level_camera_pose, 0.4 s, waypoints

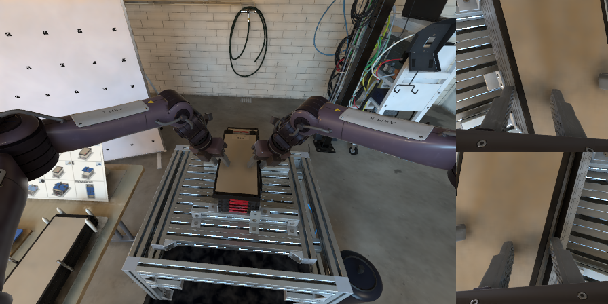R 99 495 479, -38 89 25, 92 32 24, 41. L -25 495 492, 42 89 18, 86 -32 -41, 41. Base. Camera 723, 0 67 74, 100 0 0
R525624370462589525592532524041 L494624373542589518586468459041 B500500500

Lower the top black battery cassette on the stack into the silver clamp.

R519624370463589526592532524040 L500624372542589518585468459041
